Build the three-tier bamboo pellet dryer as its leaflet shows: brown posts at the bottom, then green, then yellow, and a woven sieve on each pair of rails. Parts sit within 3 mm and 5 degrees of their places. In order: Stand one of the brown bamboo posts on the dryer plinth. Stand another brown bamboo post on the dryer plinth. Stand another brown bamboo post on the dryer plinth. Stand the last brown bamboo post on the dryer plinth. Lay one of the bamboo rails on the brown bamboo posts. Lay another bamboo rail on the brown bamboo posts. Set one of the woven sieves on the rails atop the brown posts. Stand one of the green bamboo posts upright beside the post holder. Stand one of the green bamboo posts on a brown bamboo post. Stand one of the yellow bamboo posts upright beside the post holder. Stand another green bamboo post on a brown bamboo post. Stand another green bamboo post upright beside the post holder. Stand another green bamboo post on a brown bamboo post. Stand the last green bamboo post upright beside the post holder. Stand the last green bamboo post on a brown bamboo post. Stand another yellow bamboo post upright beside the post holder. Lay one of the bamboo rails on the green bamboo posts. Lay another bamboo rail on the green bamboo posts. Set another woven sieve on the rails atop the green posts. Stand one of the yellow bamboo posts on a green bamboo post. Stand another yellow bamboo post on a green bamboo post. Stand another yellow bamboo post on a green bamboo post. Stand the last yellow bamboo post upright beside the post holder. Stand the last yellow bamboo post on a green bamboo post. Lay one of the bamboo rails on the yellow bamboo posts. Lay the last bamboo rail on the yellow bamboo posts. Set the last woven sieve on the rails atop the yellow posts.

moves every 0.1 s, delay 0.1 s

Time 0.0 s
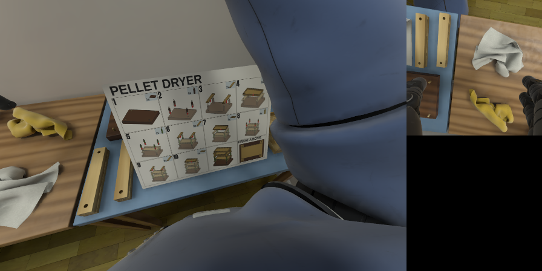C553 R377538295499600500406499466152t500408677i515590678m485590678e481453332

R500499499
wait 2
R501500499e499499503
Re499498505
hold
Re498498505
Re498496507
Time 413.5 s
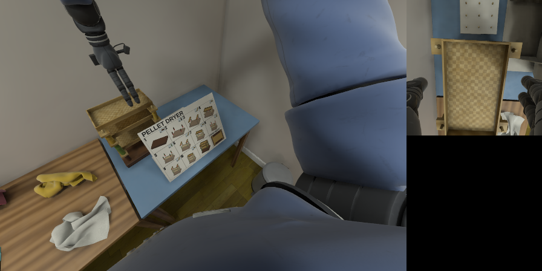C553 R412582379498600499566501425152t500410677i515588678m485589678e520473370

R509470507
R507481507
R503491504
hold
hold
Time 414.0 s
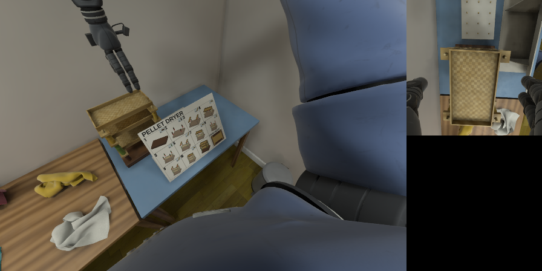C553 R415570382498600499566501425152t500410677i515588678m485589678e525464365

hold
hold
hold
hold
hold
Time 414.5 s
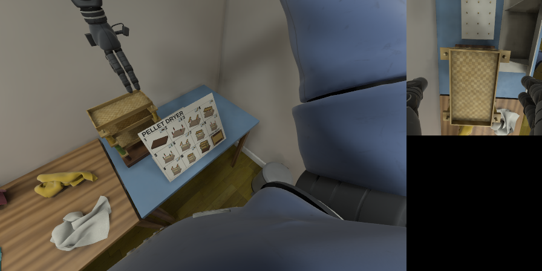C553 R415570382498600499566501425152t500410677i515588678m485589678e524464365

R499499498
hold
hold
hold
hold
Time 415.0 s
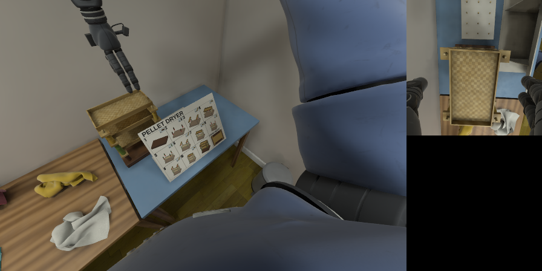C553 R415570382498600499566501425152t500410677i515588678m485589678e524464365

done
